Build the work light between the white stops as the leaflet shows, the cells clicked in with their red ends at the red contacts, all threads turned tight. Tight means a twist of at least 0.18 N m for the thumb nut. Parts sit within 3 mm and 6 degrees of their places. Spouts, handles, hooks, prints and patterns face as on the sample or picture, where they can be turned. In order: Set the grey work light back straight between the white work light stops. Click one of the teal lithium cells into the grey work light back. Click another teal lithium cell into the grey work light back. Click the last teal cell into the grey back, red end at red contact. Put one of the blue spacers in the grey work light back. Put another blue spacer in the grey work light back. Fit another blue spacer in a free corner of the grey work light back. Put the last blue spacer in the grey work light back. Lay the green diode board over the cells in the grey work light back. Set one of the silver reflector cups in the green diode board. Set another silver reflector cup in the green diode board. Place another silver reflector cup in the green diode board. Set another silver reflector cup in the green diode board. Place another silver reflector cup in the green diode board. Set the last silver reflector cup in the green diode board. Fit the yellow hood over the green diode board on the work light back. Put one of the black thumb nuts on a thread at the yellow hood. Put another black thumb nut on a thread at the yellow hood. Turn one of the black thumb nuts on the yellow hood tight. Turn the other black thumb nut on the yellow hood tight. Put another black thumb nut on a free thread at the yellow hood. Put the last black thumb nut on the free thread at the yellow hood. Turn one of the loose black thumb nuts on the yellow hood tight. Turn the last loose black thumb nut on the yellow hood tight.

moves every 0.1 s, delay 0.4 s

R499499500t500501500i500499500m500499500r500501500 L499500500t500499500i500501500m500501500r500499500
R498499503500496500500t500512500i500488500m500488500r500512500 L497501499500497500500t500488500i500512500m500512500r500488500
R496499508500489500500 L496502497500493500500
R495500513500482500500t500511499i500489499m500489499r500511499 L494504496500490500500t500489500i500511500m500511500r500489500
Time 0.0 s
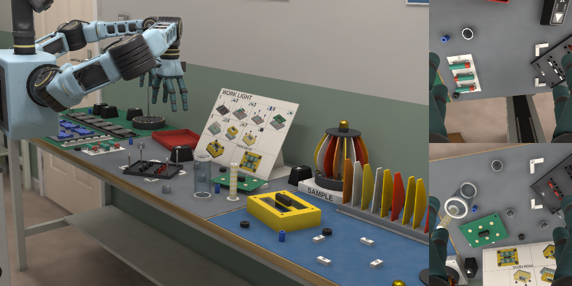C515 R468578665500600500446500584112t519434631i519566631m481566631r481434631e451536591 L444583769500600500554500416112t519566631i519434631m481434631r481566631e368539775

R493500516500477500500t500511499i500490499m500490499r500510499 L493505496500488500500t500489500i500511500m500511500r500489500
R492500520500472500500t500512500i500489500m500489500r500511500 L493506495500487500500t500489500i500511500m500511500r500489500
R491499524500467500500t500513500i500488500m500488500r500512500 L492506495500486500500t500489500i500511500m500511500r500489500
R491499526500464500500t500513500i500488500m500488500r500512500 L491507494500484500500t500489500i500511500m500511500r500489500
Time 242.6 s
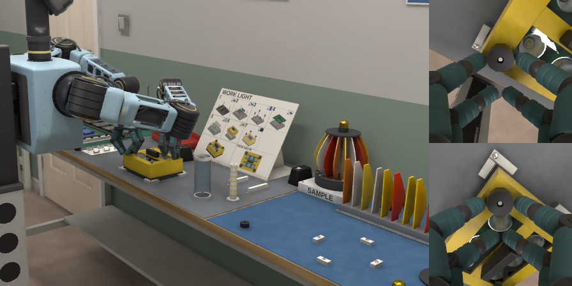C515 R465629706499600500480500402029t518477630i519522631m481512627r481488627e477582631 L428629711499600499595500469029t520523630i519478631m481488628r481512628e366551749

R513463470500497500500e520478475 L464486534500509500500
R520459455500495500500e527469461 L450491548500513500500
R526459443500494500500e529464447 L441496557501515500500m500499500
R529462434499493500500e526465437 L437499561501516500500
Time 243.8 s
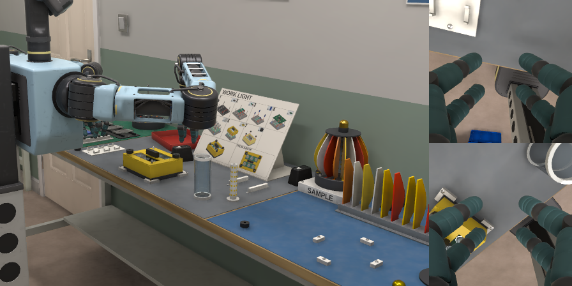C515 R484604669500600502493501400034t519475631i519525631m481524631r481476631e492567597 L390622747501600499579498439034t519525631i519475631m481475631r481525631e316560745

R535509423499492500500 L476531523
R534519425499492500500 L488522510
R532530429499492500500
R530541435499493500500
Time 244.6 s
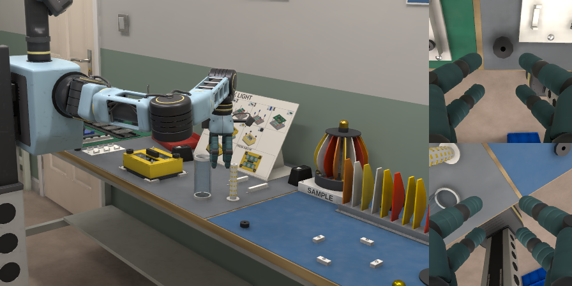C515 R508610621499600501511501401034t519475631i519525631m481524631r481476631e478564552 L367633770500600499566500425034t519525631i519475631m481475631r481525631e300567734

R513532468500497499500
R507518482
R503508492
hold
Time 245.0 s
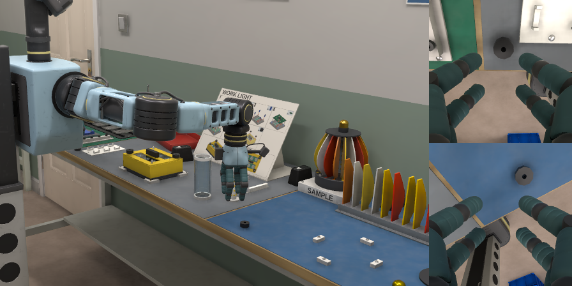C515 R516627603499600500517501401034t519475631i519525631m481524631r481476631e470562544 L367634770500600500566500425034t519525631i519475631m481475631r481525631e300567734

hold
hold
hold
hold
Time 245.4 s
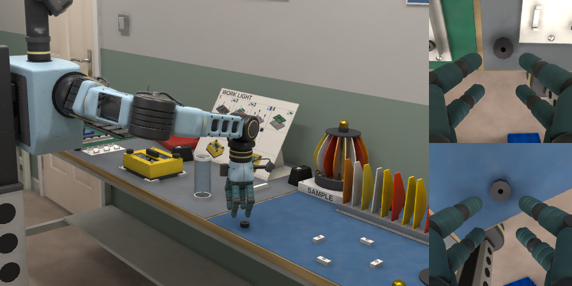C515 R519634597500600500519500402034t519475631i519525631m481524631r481476631e468562542 L367634770500600500566500425034t519525631i519475631m481475631r481525631e300567734

R499499501
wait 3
R499501499500499500500t500501500i500499500 L499502497t500499500i500501500m500501500r500499500
R498504498 L499504496500500499500t500497500i500506499m500506499r500495499
R498511498 L499511496t500499500i500502500m500502500r500499500
R498517499 L499517497m500499500
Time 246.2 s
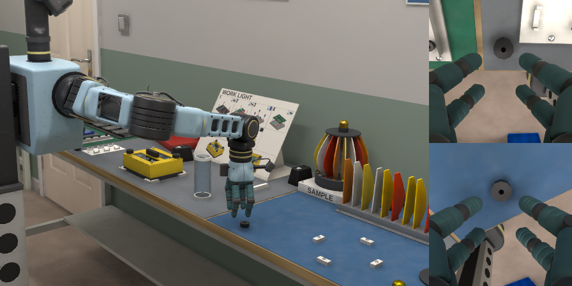C515 R519634597500600500519500402034t519475631i519525631m481524631r481476631e468562542 L367634770500600500566500425034t519525631i519475631m481475631r481525631e300567734

R499521499 L499521498i500498500m500498500
R499521499 L500521499
R499517499 L499518500i500499500r500501500
R499513499 L499513500
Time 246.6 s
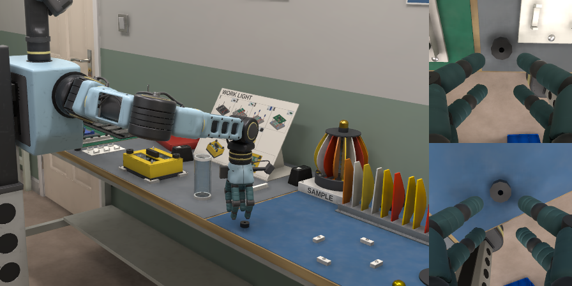C515 R519636597500600500520500402032t519476631i519525631m481524631r481476631e468562542 L367636769500600500566500425030t519523631i519478631m481478631r481522631e300567734

R499508500 L499508499
hold
hold
hold
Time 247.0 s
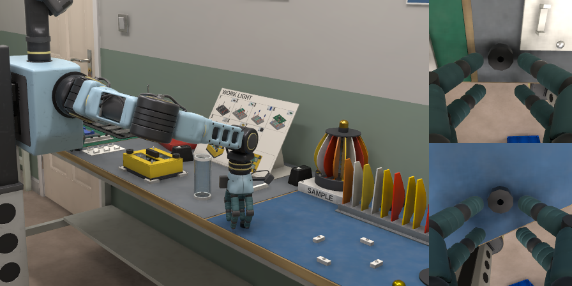C515 R519642597500600500520500402032t519476631i519524631m481524631r481476631e470563543 L367642769500600500566500425032t519524631i519476631m481476631r481523631e301567735

Rt500505500i500494500m500495500r500505500 Lt500494500i500505500m500505500r500495500
Ri500490500m500490500r500510500 Lt500499500i500502500m500502500r500498500
Rt500505500i500494500 Lt500494498i500510497m500511497r500490497
Rt500505500i500494499m500496500r500504500 Lt500488496i500519493m500520493r500481493
Rt500503500i500493499m500497500r500503500 Lt500484494i500523490m500524490r500477490
